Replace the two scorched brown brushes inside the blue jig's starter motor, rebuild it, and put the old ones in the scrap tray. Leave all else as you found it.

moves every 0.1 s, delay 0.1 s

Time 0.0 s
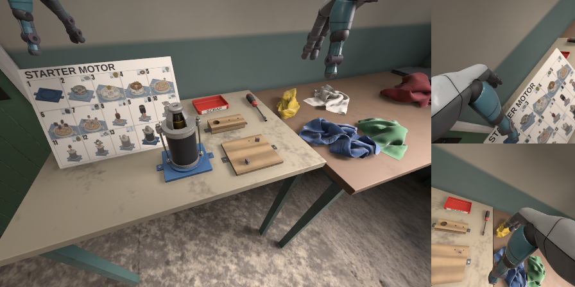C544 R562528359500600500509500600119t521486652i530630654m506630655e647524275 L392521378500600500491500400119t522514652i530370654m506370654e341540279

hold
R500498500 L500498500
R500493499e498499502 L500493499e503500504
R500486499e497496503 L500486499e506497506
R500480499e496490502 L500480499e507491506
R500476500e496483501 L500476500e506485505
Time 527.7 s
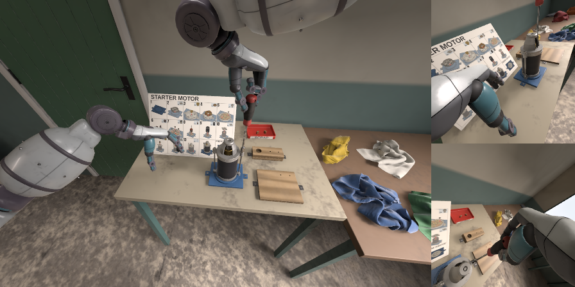C544 R523558360515598489590491544012t515535653i526580655m509556579e588474305 L449619361523595480434500424111t521508653i534377655m509376654e350599267

hold
R500500501501513499500e484490499
R501500501501525499500e474486500
R501499501501521499500t509527492i502474491
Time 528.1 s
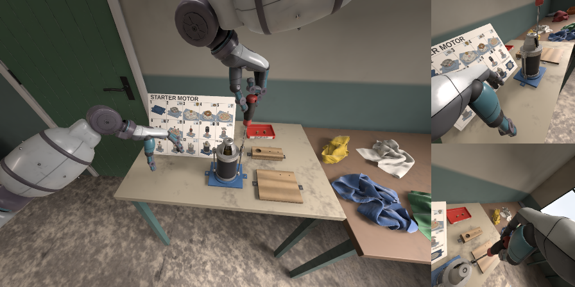C544 R523558360514598488594491533012t513535653i526580655m509556579e586473305 L449619361523595480434500424111t521508653i534377655m509376654e350599267

hold
Rt514527492
R501499500500501500500
R500499500500503500500t516527492
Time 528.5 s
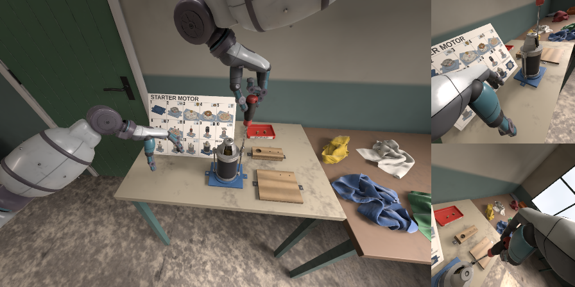C544 R524558360513598487597490521012t510535652i526579655m509556579e581471305 L449619361523595480434500424111t521508653i534377655m509376654e350599267

R500499500500515500500e492501503
R501499500500525500500
R501499501500521500500t518529492i502477491
hold
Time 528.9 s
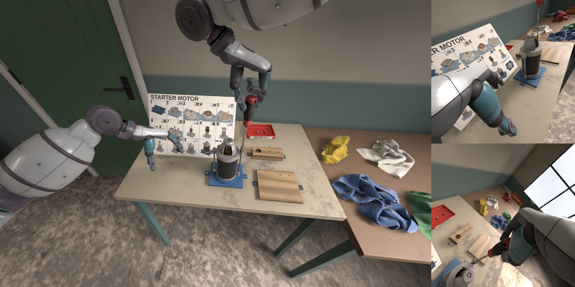C544 R524558360510598485600490501012t507534652i526577654m509556579e579471306 L449619361523595480435500424111t521508653i534377655m509376654e351599267

Rt523530492i501479492
hold
R500499499499500500500t525530492i501480493
R499499500499491500500
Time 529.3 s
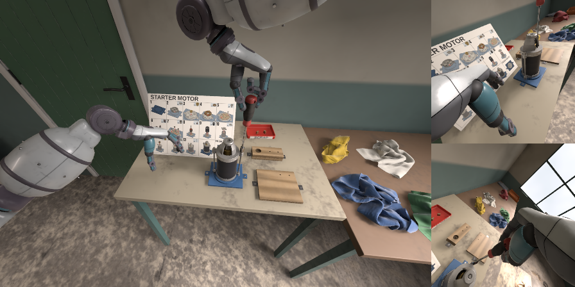C544 R524558360510598484600490499012t506534652i526576654m509556579e578472307 L449619361523595480435500424111t521508653i534377655m509376654e350599268

R499498500500480500500e507494494
R499498499500474500500
R499498499500474500500
R499499500500484500500
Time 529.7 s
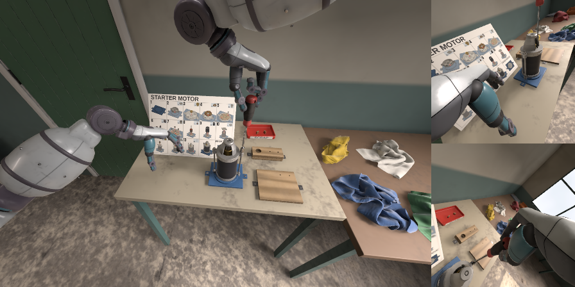C544 R524558360514598487595490528013t514534653i525579655m509556579e581471305 L449619361523595480434500424111t521508653i534377655m509376654e350599268

hold
R500499501501500500500
hold
R500499500
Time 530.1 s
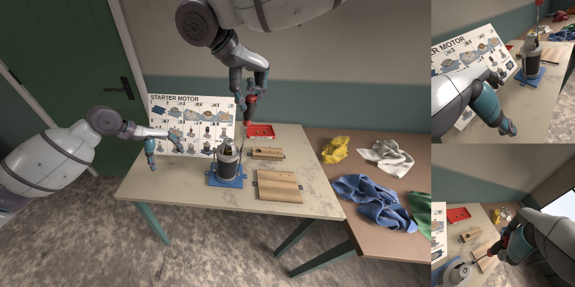C544 R523558360514598489592491538013t517534653i525580655m509556579e584470304 L449619361523595480435500424111t521508653i534377655m509376654e351599267

Rt513529491i502475491
R500498500
R500496501
R500494501
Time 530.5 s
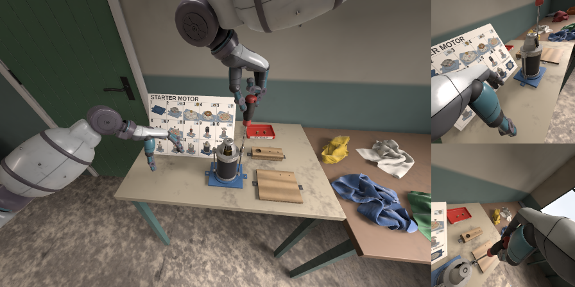C544 R523558360514598489592491538013t516534653i523580655m509556579e584470304 L449619361523595480435500424111t521508653i534377655m509376654e350599267

R500492500
R500490500e496493496
R500488500t512530491i504476491
Rt507529492i504475491
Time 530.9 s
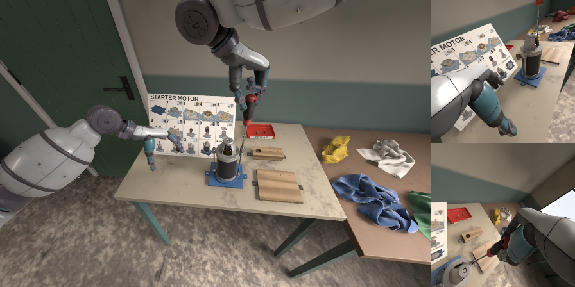C544 R523558360514598489592491538014t517534653i523580655m509556579e584469303 L449619361523595480435500424111t521508653i534377655m509376654e350599267

R500490499
hold
hold
R500494499
R500497499
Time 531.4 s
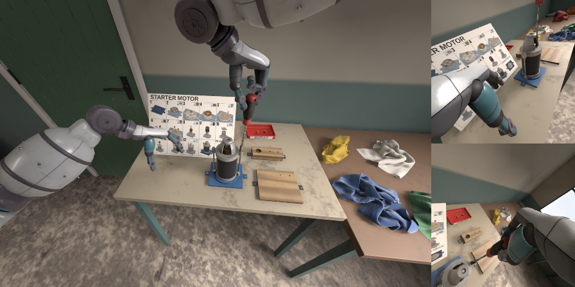C544 R523557360514598489592491538014t516533653i523579655m509556579e584469302 L449619361523595480435500424111t521508653i534377655m509376654e350599267

R500499499500501499500
R500499499
R499499499
hold
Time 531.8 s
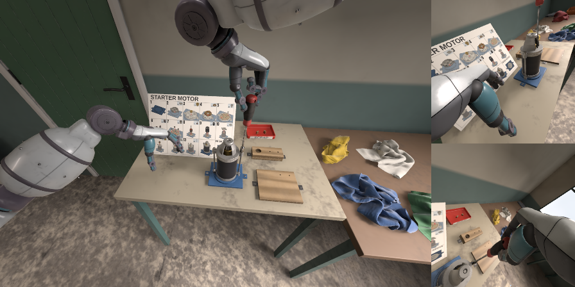C544 R523558360515598489592491537014t515534653i523579655m509556579e584469303 L449619361523595480434500424111t521508653i534377655m509376654e350599267

hold
hold
R498499498501498498500
R496499497502495497500
R496498497502494498500
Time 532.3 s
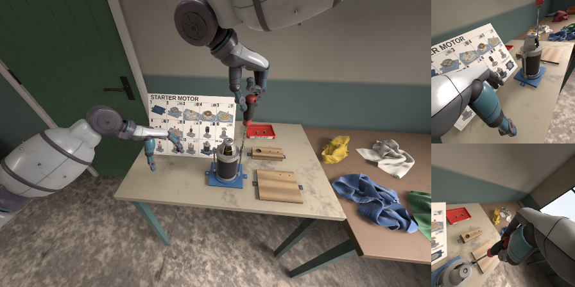C544 R523558360515598489592490538013t515534653i523579655m509556579e583469303 L449619361523595480435500424111t521508653i534377655m509376654e350599267

R499498498501496499500
R501498500500498500500
R501497500500499500500
R500495500
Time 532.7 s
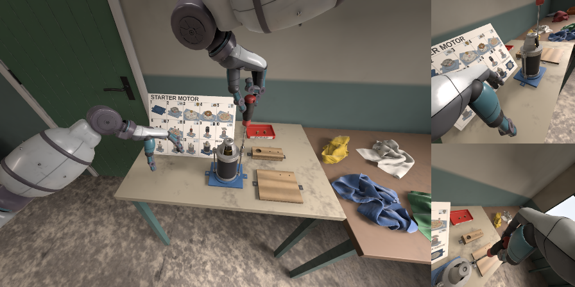C544 R522558360517598491589488544014t517534653i523580655m509556579e584469303 L449619361523595480435500424111t521508653i534377655m509376654e350599267

R499495500
hold
hold
R500499500t503529491
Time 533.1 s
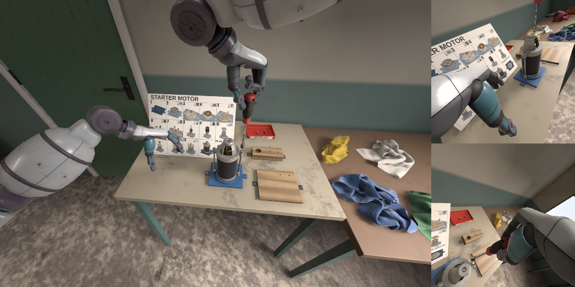C544 R522556360517598492589488544014t519534654i523580655m509556579e584468303 L449619361523595480435500424111t521508653i534377655m509376654e350599268

hold
hold
hold
R500499499
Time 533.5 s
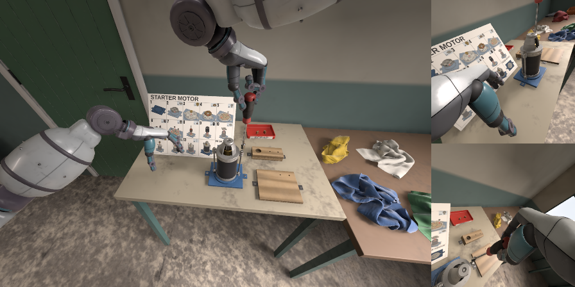C544 R522556360518598492589488544014t518534654i523580655m509556579e584468302 L449619361523595480435500424111t521508653i534377655m509376654e350599267

hold
hold
hold
R501497500
R500494500
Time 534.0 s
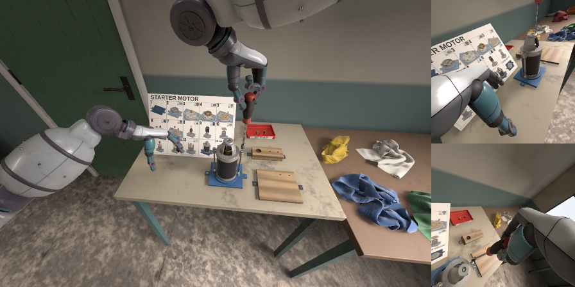C544 R522556359518598492589488544014t518534654i523580655m509556579e584468302 L449619361523595480435500424111t521508653i534377655m509376654e350599267

hold
hold
Rt503529491
hold
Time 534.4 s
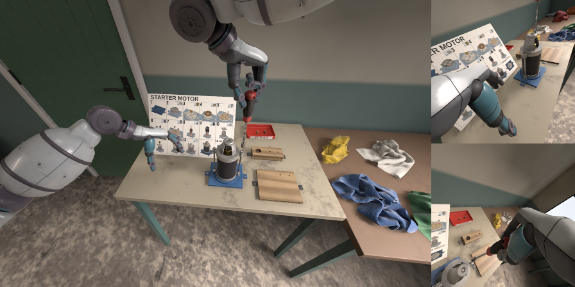C544 R522555359518598492589488544014t518534654i523580655m509556579e584467302 L449619361523595480435500424111t521508653i534377655m509376654e350599268

R501498500500499500500
R504493501500495500500
R509488503499489500500e514493489
R521484508498479499500e531494481
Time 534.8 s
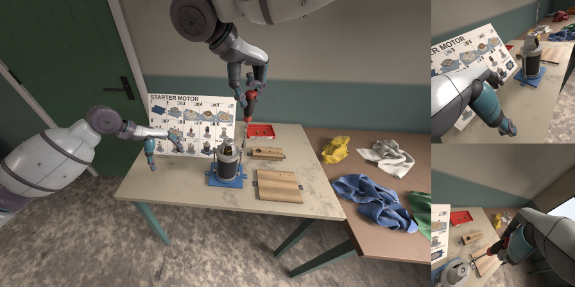C544 R523553360518598492587488549013t517534653i523580655m509556579e587466300 L449619361523595480435500424111t521508653i534377655m509376654e351599267

R533483512498471499500e550498473
R546488516498465500500e567509467
R553494519498462500500e577518462
R557503519498461500500e581531460
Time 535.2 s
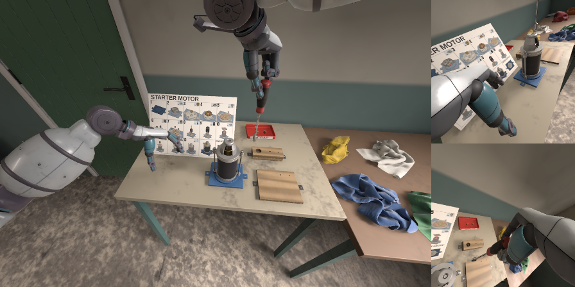C544 R535548365521598497564489576013t517534653i523580655m509556579e603467291 L449619361524595480435500424111t521508653i534377655m509376654e351599267

R556509519499460500500e579539457
R554517518499460500500e574547456
R552522518499460501500t503528491e566552457
R549526515499462501500e555551460
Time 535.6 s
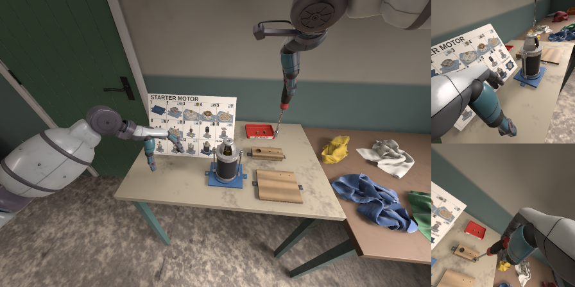C544 R559552374521597507508491599013t517534653i523580655m509556579e639486271 L449619361523595480435500424111t521508653i534377655m509376654e350599267

R546526514500464501500e544546464
R540526511500468501500e533541471
R535523510500471502500e524535478
R533522509499473501500e520539485
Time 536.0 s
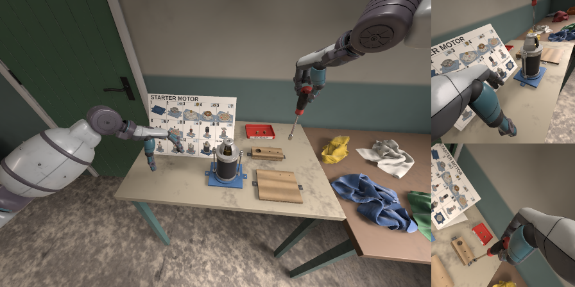C544 R576562379516598515461492592013t515534653i523580655m509556579e653502260 L449619361523595480435500424111t521508653i534377655m509376654e350599267

R533520510500473501500e516540491
R533522510500474501500e513541495
R533521510500474501500e508537501
R529520509498477501500e502527508
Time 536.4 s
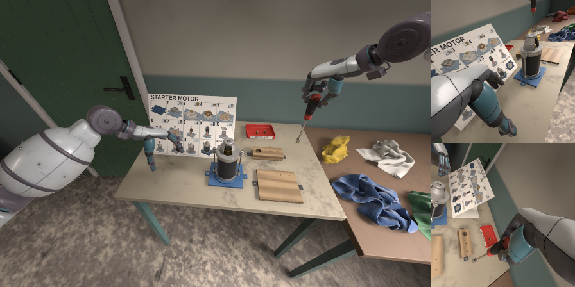C544 R589570384508598520430492571013t515534653i523580655m509556579e658518257 L449619361523595480435500424111t521508653i534377655m509376654e350599267

R521518509494483503500
R516519513489488504500
R518526517483487505500
R521532521479485505500
